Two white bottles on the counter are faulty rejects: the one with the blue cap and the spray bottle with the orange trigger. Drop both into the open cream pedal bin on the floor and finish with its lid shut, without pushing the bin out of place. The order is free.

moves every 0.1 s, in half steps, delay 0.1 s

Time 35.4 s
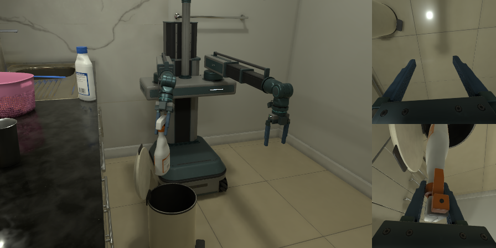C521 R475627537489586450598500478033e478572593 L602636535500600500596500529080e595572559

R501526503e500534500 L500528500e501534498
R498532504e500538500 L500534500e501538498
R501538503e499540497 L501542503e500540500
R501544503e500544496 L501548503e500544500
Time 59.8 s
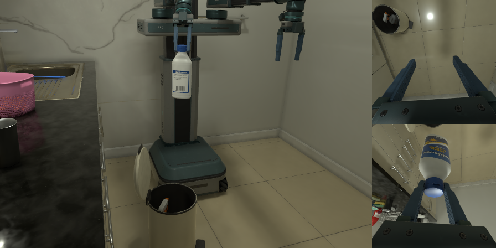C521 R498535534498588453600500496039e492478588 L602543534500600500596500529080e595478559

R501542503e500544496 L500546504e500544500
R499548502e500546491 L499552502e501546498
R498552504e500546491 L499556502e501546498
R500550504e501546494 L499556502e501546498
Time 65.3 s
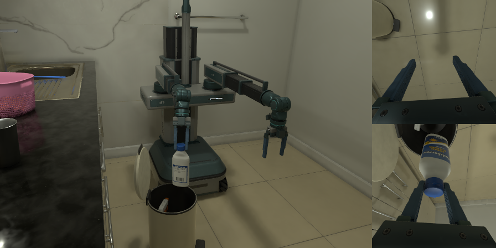C521 R498645534498589455600500496039e492587587 L602652534500600500596500529080e595587559

R501548503e501544498 L501556503e500544500
R501548503e500546500 L499554502e500546500
R499546502e500544500 L500554500e501544498
R499546502e500544500 L500552500e501544498
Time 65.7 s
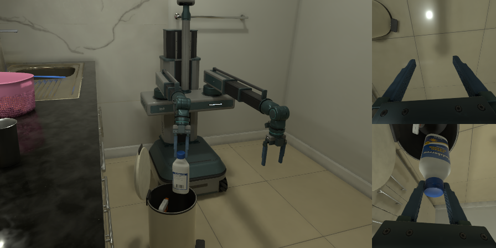C521 R498655534498589455600500496039e492597587 L602662534500600500596500529080e595597559

R499546502e500544500 L501552503e500544500
R499548502e500544500 L501552503e500544500
R501548503e501544498 L499554502e500544500
R501548503e501544498 L500554500e501544498
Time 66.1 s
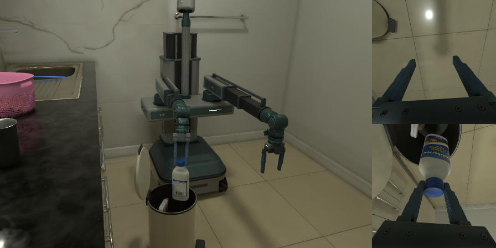C521 R498665534498589454600500495039e492607587 L602672535500600500596500529080e595607559

R501548503e500544500 L500554500e500544500
R499550502e499546497 L500556500e500546500
R499550502e499544497 L499556502e500544500
R499546502e500544500 L499552502e500544500
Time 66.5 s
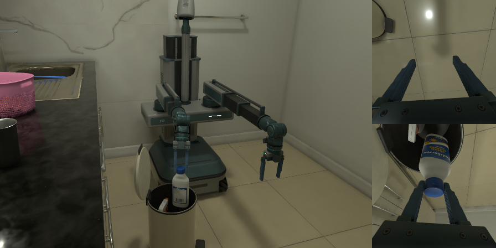C521 R498675534498589455600500496039e492617587 L602682534500600500596500529080e596617559

R501546503e500544500 L499554502e500544500
R501546503e500544500 L500554500e500544500
R499548502e501544498 L500554500e500544500
R499548502e499544497 L500554500e500544500
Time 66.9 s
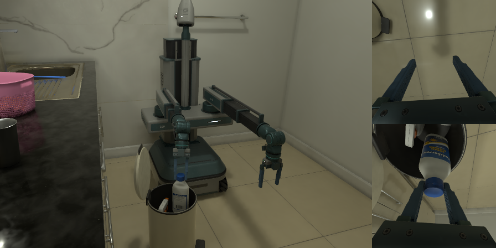C521 R498685534498589454600500496039e492627587 L602692534500600500596500529080e595627559

R499546502e501544498 L499552502e500544500
R501550503e501546498 L499556502e500546500
R501548503e501544498 L501554503e500544500
R502548501e501546498 L502556501e500546500
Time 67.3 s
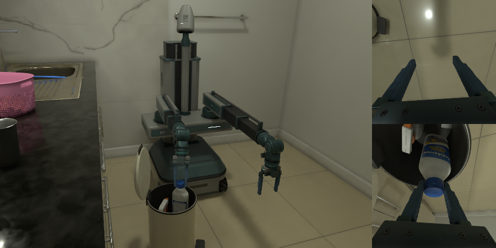C521 R498695534498589455600500495039e492637587 L602702535500600500596500529080e595637559

R500548500e501544498 L500554500e501544498
R499548502e499544497 L500554500e500544500
R499546502e500544500 L499552502e500544500
R499548502e500544500 L499554502e500544500
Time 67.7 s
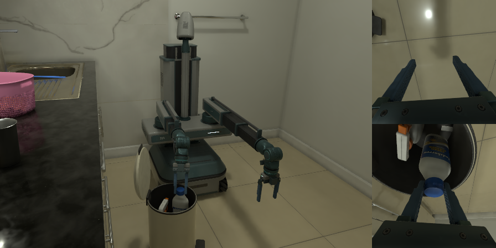C521 R498705534498589455600500496039e492647587 L602712534500600500596500529080e595647559

R499548502e500546500 L500554500e500546500
R499548502e500546500 L500554500e501546498
R501544503e500544500 L500552500e500544500
R502540501e501544503 L500546500e500544500
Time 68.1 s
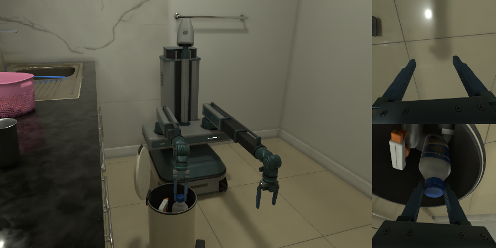C521 R497715534498589454600500495039e492657587 L602722535500600500596500529080e595657559

R502534501e501544507 L500540500e500544500
R499526502e500534504 L499530502e500534500
R499514502e499522502 L499518502e500522500
R499506502e499512497 L500508500e500512500
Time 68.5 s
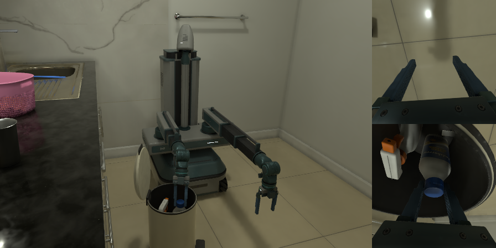C521 R497722534498588453600500495039e492666588 L602730535500600500596500529080e595666559

Re499506497 L500502500e500506500
Le500502500
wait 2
R500498500500500500523
hold
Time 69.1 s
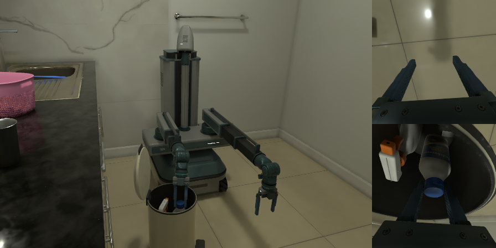C521 R497723534498588453600500496039e492668588 L602731534500600500596500529080e595668559

hold
hold
hold
hold
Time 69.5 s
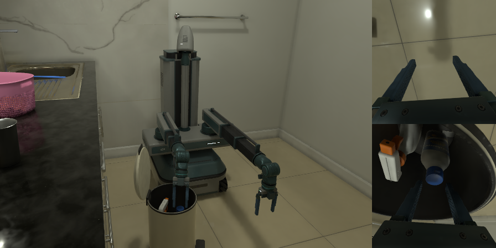C521 R497723534498588453600500496058e492668587 L602731535500600500596500529080e595668559

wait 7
R498498499
hold
hold
hold
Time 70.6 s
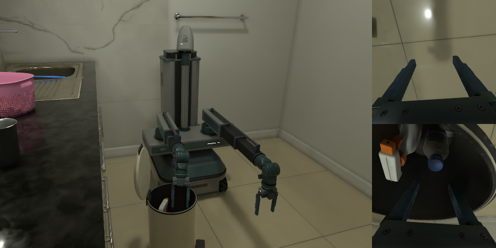C521 R497724534498588453600500496062e492668587 L602731535500600500596500529080e595668559

R500496500
R500490500 L502490501
R500482500e500486500 L502482501e502486501
R502474501e500476500 L500472500e500476500
R500466500e500470500 L500466500e500470500
R499458502e500462500 L499458502e500462500
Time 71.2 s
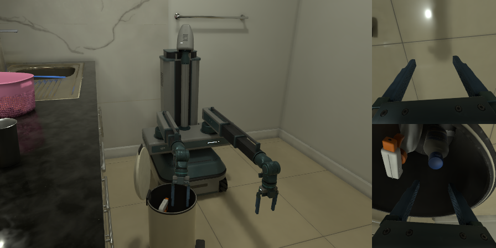C521 R497721534498588453600500496062e492665587 L602728535500600500596500529080e596665559

R499450502e499458502 L499450502e500458500
R500444500e500454504 L500442500e500454500
R500440500e502454505 L500438500e500454500
R500440500e501456507 L500436500e500456500
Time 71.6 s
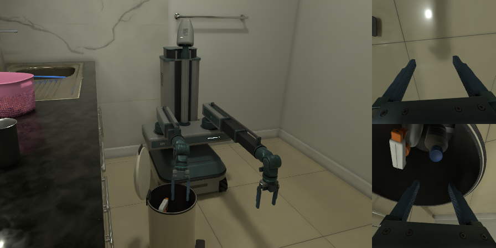C521 R497712534498588453600500496062e492656588 L602719535500600500596500529080e596656559

R499442502e501456503 L500438500e500456500
R499442502e499456502 L500438500e500456500
R499444502e500456500 L499438502e500456500
R500444500e501456498 L499438502e500456500
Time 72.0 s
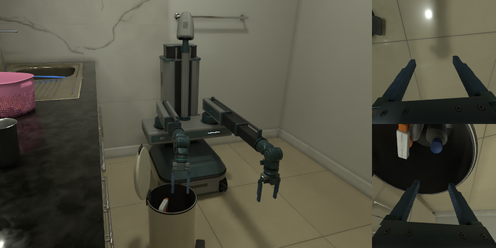C521 R497701534498587452600500496062e492646589 L602709534500600500596500529080e596646559

R500444500e501456498 L500440500e500456500
R500444500e500456500 L500440500e500456500
R500444500e500456500 L500440500e500456500
R499444502e500456500 L499440502e500456500
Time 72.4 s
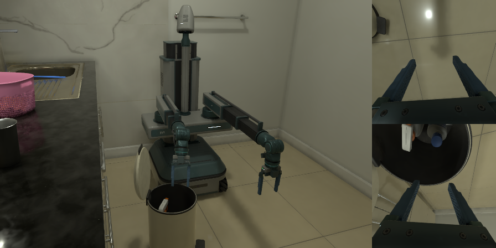C521 R497691534498588452600500496062e492636588 L602699534500600500596500529080e596636559

R499444502e501456503 L499438502e500456500
R500442500e502456501 L500438500e500456500
R500442500e500454500 L500438500e500454500
R501444503e500456500 L500438500e500456500
